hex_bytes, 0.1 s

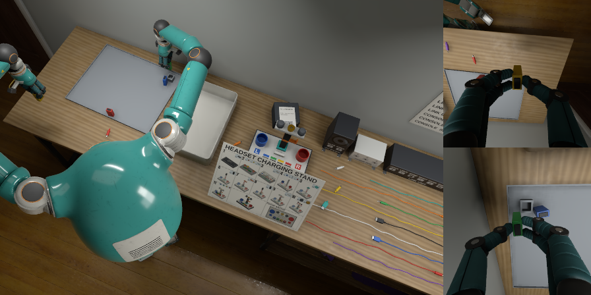R -187 1383 1086, 2 100 2, -38 2 -93, 11, tips 0 -14 145, 12 14 146, -12 15 146. L -679 1208 775, 0 100 1, -94 0 35, 11, tips 0 15 145, 12 -14 146, -12 -13 147. Base. Camera 1492, 5 91 42, 100 -6 0

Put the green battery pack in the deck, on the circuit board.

8118FA71280C7F277BFFF800800800800800800800800800800800800800800800FFF800800800800800800800800800800800800
